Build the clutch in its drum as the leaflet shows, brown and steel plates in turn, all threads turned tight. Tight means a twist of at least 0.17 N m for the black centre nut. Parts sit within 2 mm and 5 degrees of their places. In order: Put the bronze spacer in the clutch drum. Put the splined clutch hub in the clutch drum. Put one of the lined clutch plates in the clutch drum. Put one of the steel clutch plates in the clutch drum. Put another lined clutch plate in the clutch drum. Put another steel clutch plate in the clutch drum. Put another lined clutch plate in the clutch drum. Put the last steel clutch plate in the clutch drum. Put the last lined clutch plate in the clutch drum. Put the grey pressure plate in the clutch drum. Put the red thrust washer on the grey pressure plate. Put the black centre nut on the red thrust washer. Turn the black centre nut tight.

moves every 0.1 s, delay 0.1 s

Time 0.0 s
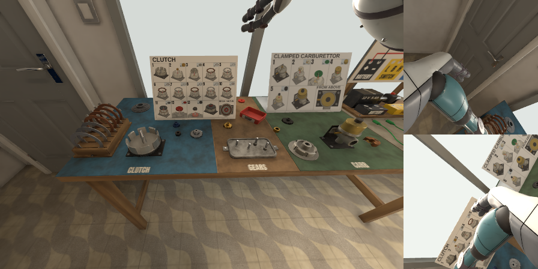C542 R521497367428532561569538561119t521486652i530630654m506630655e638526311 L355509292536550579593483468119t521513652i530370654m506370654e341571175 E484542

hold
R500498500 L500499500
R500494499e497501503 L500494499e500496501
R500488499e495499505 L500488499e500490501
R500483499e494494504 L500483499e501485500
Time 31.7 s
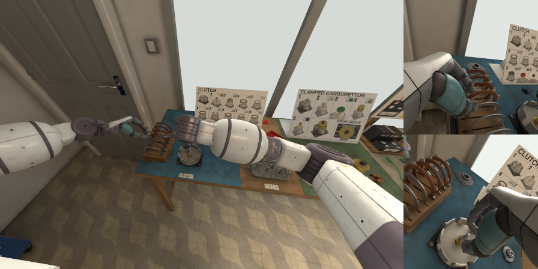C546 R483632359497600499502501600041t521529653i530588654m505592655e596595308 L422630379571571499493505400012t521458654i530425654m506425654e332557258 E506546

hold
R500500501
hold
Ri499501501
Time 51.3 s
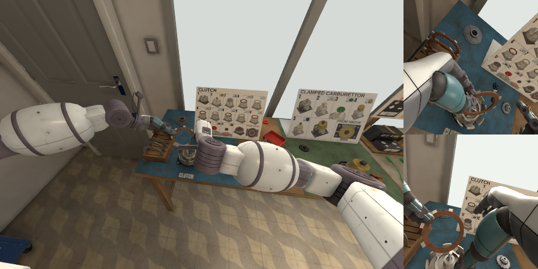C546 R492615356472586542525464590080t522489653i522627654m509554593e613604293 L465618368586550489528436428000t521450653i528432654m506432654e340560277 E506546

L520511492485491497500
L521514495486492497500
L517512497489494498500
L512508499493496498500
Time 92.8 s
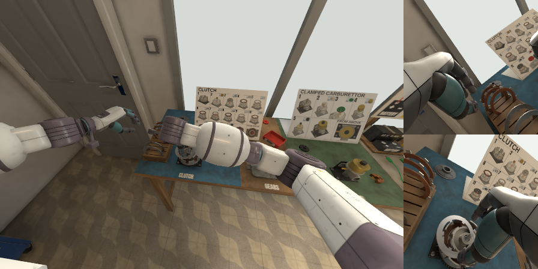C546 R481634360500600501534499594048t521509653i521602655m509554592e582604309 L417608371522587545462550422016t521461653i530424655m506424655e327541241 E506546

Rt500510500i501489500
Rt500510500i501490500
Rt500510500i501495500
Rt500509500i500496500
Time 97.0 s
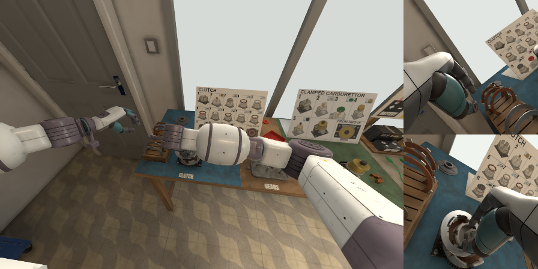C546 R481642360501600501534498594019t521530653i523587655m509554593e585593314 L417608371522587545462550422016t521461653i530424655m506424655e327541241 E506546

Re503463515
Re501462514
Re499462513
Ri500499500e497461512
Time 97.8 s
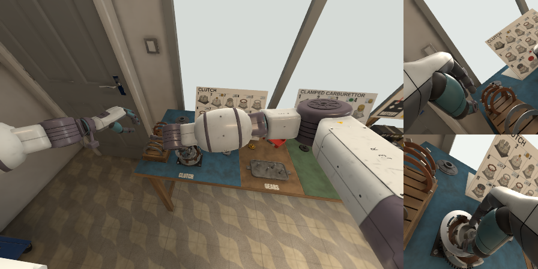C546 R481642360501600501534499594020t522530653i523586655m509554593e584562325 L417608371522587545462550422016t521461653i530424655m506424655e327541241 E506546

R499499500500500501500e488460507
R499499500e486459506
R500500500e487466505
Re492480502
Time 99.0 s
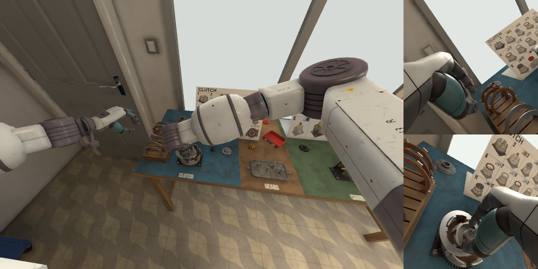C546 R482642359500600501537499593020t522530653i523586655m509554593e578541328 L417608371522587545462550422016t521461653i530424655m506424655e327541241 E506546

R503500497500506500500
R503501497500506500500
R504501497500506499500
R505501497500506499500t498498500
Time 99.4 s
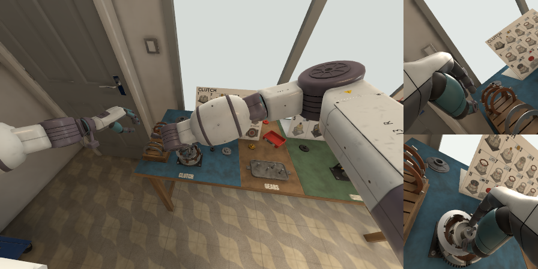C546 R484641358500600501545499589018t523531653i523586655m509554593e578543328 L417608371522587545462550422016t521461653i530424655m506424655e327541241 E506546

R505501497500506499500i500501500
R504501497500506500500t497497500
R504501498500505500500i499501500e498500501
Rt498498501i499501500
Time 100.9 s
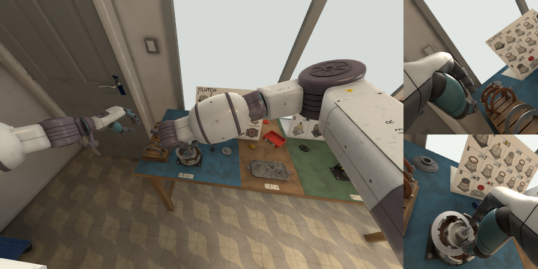C546 R484637357500600501553499585024t520527653i522588655m509554593e577542328 L417607371522587545462550422016t521461653i530424655m506424655e327541241 E506546

R473499512500486500500e484493503
R472500512500488500500e483497503
R475503510500492500500e483502503
R478502508
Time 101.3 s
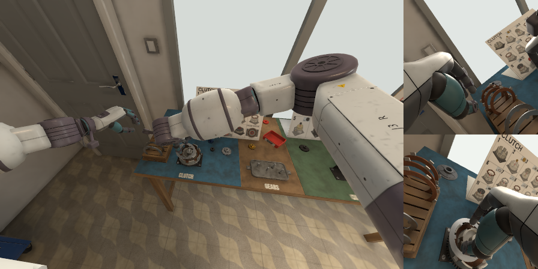C546 R474637362501600501537499593026t521526653i522590655m509554593e571540330 L417608371522587545462550422016t521461653i530424655m506424655e327541241 E506546

R482502506
R488502504500499501500
hold
hold
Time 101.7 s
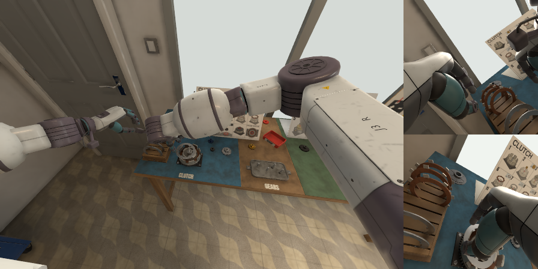C546 R467638365500600501534499594026t521526653i522590655m509554593e565541331 L417608371522587545462550422016t521461653i530424655m506424655e327541241 E506546

hold
hold
hold
R500502500
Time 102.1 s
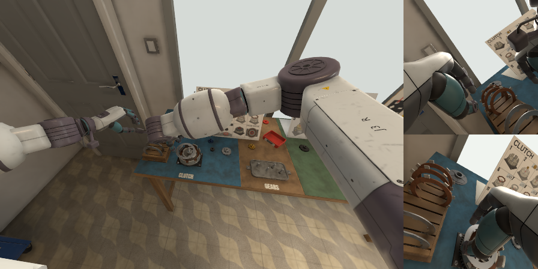C546 R467638365500600501534499594026t521526653i522590655m509554593e565541331 L417608371522587545462550422016t521461653i530424655m506424655e327541241 E506546

R500504500
R501506500
R501506500
R501506500
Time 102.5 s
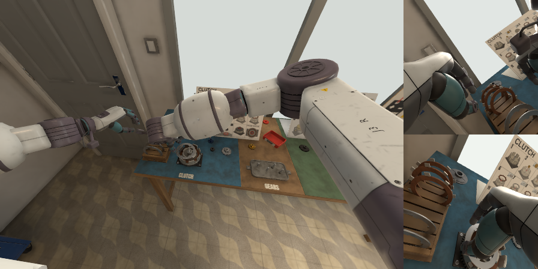C546 R467640365500600501534499594026t521526653i522590655m509554593e565542331 L417608371522587545462550422016t521461653i530424655m506424655e327541241 E506546

R501504500
R502503500
R503502499
R504502498
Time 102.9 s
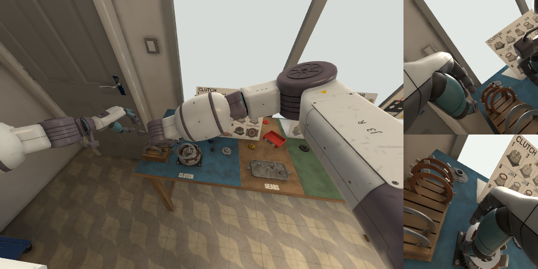C546 R467641365500600501534499594026t521526653i522590655m509554593e565544330 L417608371522587545462550422016t521461653i530424655m506424655e327541241 E506546

R505501498e502496500
R505500498e502496500
R504499499
R504500499
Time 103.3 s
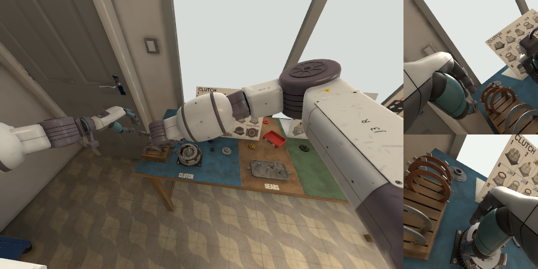C546 R469641364500600501534499594026t521526653i522590655m509554593e566543330 L417608371522587545462550422016t521461653i530424655m506424655e327541241 E506546

R504500498
R504500498
R504499499
R504499499
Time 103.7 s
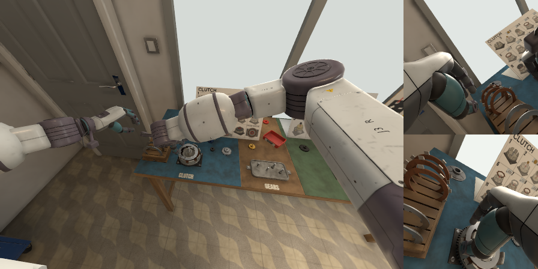C546 R471641363500600501534499594026t523525654i522590655m509554593e568543330 L417608371522587545462550422016t521461653i530424655m506424655e327541241 E506546

R504500499
Rt497502499
Rt496502499
R500500500t495502499
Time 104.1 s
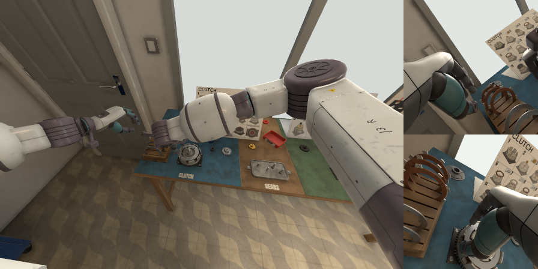C546 R472641363500600501534499594027t525524654i522590655m509554593e569543330 L417608371522587545462550422016t521461653i530424655m506424655e327541241 E506546

Rt494503499
Rt494503499
Rt494503499
Rt494504499
Rt493504499
R501497501500499500500t497500500i500497500
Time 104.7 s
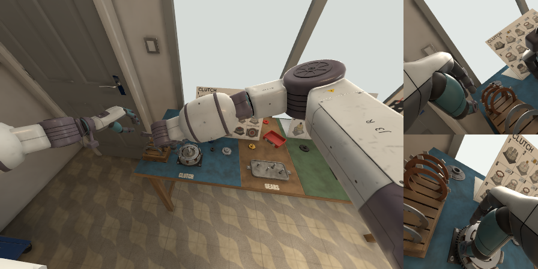C546 R471641363500600501534499594027t523524653i522590655m509554593e569543330 L417608371522587545462550422016t521461653i530424655m506424655e327541241 E506546

R500491501500497499500t498504500i500496500m500500499
R500484501500492499500t499508499i500493499m500500497
R500478500500486500500t501509499i500492499m500499496
R502477500500482500500t501499500i500501500m500500501e521478496
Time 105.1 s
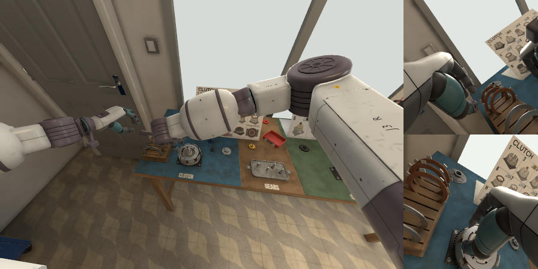C546 R471637363501600501527499596019t521530653i523585654m509554591e570540330 L417608371522587545462550422016t521461653i530424655m506424655e327541241 E506546

R503479499500480500500t500498501e524477494
R505486498500480500500t500497501e526483493
R507492498500480501500e528488492
R509500497499480501500e526493493
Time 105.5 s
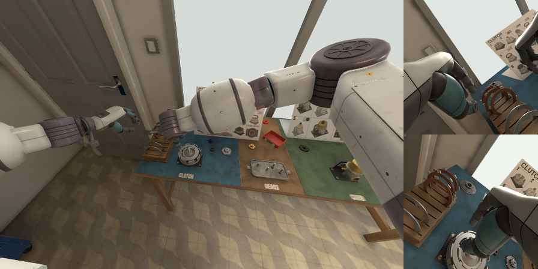C546 R472629363501600502499498600021t521529653i523587654m509554593e579532328 L417608371522587545462550422016t521461653i530424655m506424655e327541241 E506546

R509501498500480501500
R508501498500480500500
R508499498500480500500
R509500498499480500500e522492491
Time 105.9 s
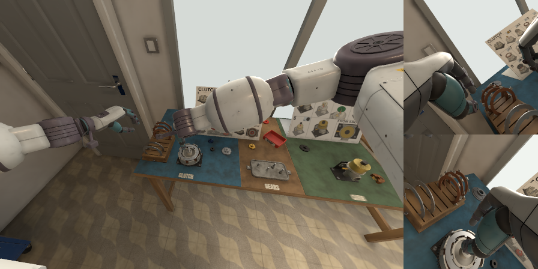C546 R476629361501600502471498596021t521529653i523587654m509554593e589529324 L417607370522587545462550422016t521461653i530424655m506424655e327541240 E506546

R509501497499480501500e520490491
R509500498499480501500
R509501497499480501500
R509500497500480501500
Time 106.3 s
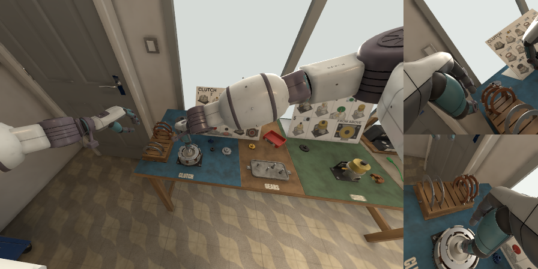C546 R479629360500600501445499583021t521529653i523587654m509554593e596525321 L417607370522587545462550422016t521461653i530424655m506424655e327541241 E506546

R509500498500480500500e508482493
R508501498499480500500e501476495
R507501498499481500500e496473496
R506507498499486500500
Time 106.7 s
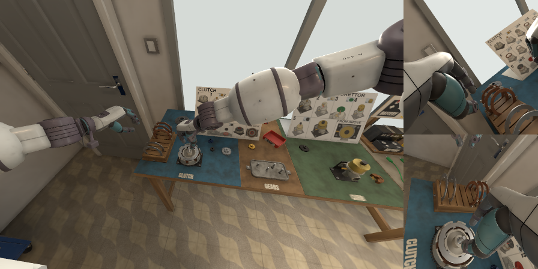C546 R483629359500600502423499564021t521529653i523587654m509554593e600518318 L417607371522587545462550422016t521461653i530424655m506424655e327541241 E506546

R503512500500492500500
R502521499499496500500
R502521501
R501514501
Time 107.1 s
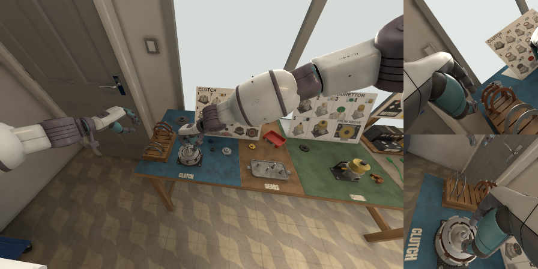C546 R484635359500600501416499555021t521529653i523587654m509554593e599517319 L417608371522587545462550422016t521461653i530424655m506424655e327541241 E506546

R500507500
hold
hold
hold
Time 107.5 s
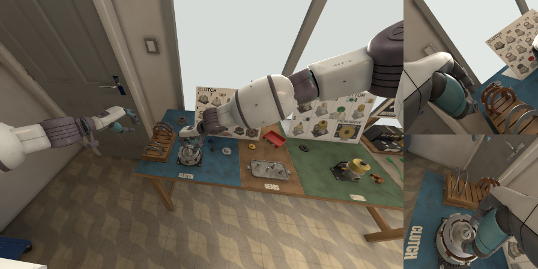C546 R484638359500600501416499555021t521529653i523587654m509554593e599520319 L417608371522587545462550422016t521461653i530424655m506424655e327541241 E506546

R500502500
R499504500
R499505500
R498505501
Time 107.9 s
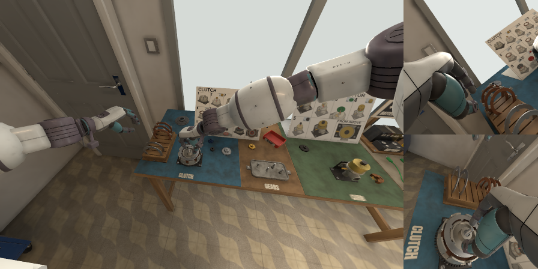C546 R484639359500600501416499555021t521529653i523587654m509554593e599521319 L417608371522587545462550422016t521461653i530424655m506424655e327541241 E506546

R499505501
R499505500
R500504499
R500503500
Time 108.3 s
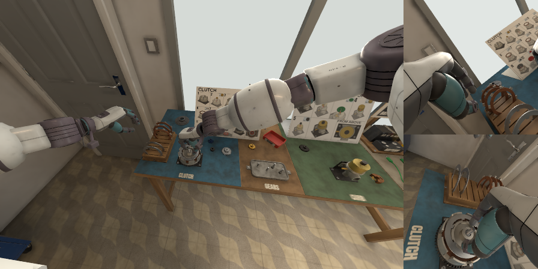C546 R483641359500600501416499555021t521529653i523587654m509554593e598523320 L417608371522587545462550422016t521461653i530424655m506424655e327541241 E506546

R500502500
R500503500
R500503500
R500500500
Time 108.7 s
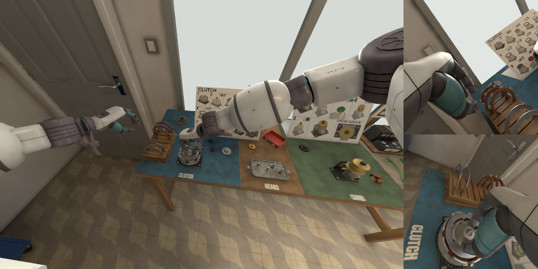C546 R483642359500600501416499555021t521529653i523587654m509554593e598525320 L417608371522587545462550422016t521461653i530424655m506424655e327541241 E506546

hold
hold
hold
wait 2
R499500500500501501500t500499500i500501500
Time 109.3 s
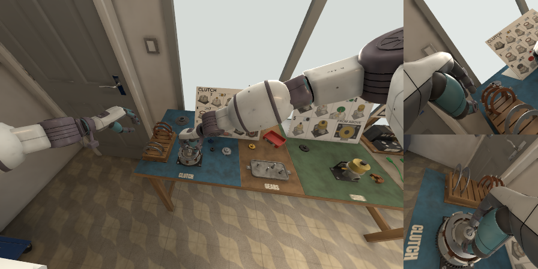C546 R483642359500600501416499555021t521529653i523587654m509554593e598524320 L417608371522587545462550422016t521461653i530424655m506424655e327541241 E506546

Rt500495500i499504500
R500501499t500493500i499506500
Rt500493500i499505500
Rt500496500
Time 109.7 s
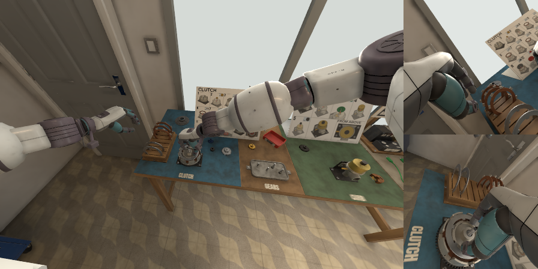C546 R483642359499600501417499555028t521524653i522592655m509554593e599525320 L417608371522587545462550422016t521461653i530424655m506424655e327541241 E506546

hold
R499500500500502500500t500499500
R500500500500505500500
R500500500500506500500
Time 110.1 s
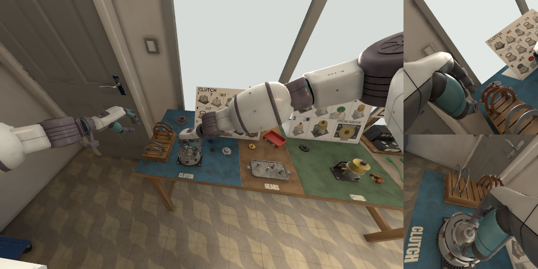C546 R483642359499600501418499557031t521522653i522593654m509554593e600526320 L417608371522587545462550422016t521461653i530424655m506424655e327541241 E506546

R500500500500507500500i500501500
R500500500500507500500
R500501500500506500500t500501500
R500500500500506500500
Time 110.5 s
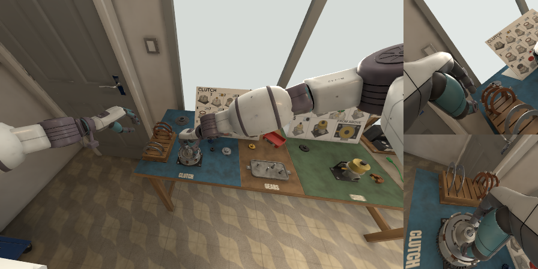C546 R483642359499600501424499565031t521522653i522593654m509554593e602531319 L417608371522587545462550422016t521461653i530424655m506424655e327541241 E506546

R500500500500506500500
R500501500500507500500
R500500500500507500500
R499500500500506500500
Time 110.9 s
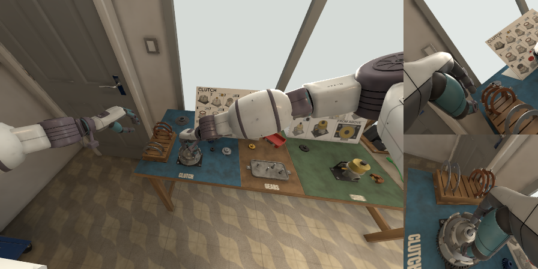C546 R483642359499600500430499572031t521523653i522594654m509554593e603535319 L417608371522587545462550422016t521461653i530424655m506424655e327541241 E506546

R500500500501506500500
R500501500501506500500
R500500500500505500500
hold
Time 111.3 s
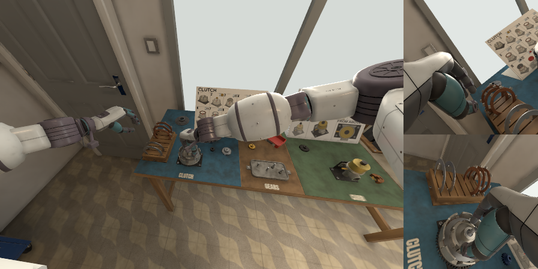C546 R483642359499600501437498577031t521523653i522594654m509554593e604539319 L417608371522587545462550422016t521461653i530424655m506424655e327541241 E506546

R500500499500501500500
hold
R500500500
Rt500504500i500496500m500500499
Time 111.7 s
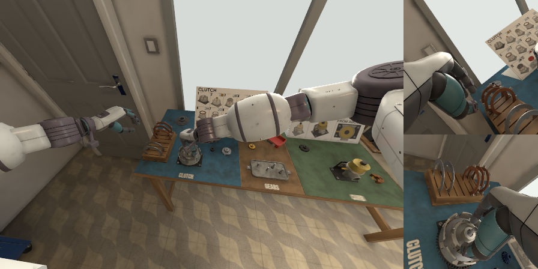C546 R483642359499600501438498578030t521523653i522594654m509554593e604539319 L417608371522587545462550422016t521461653i530424655m506424655e327541241 E506546

Rt500501500i500499500m500501500
Rt500502500i500498500
R500497500500501500500
R500490500500503500500e499491500
R500482500500506500500
R500476500500510500500
